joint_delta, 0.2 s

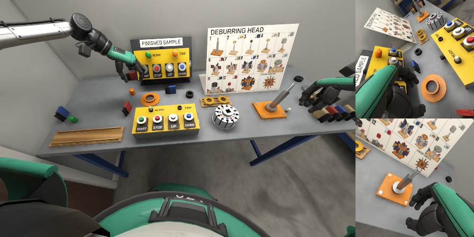R joints 103 86 -99 103 83 -62 17, 479 -423 125, -18 0 -98, 98 4 -18, 24, tips 15 27 125, 24 66 125, 6 66 126, -10 40 66, -21 39 59. L joints 115 61 -118 83 133 -58 -61, 538 282 135, -1 1 -100, -37 93 1, 46, tips 15 -16 124, 24 -77 126, 6 -77 126, -10 -40 66, -21 -39 60. Torso joints 265. Base. Head 9 49. Camera 119 11 467, 57 10 -82, 15 -99 -2

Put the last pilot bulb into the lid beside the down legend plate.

R526405417351538557468499t500500500i500500500m500500500r500500500l500500500 L501500500500500498500499t501500500i500500500m500501500r500500500l501500500 T499 B500500500 E500500
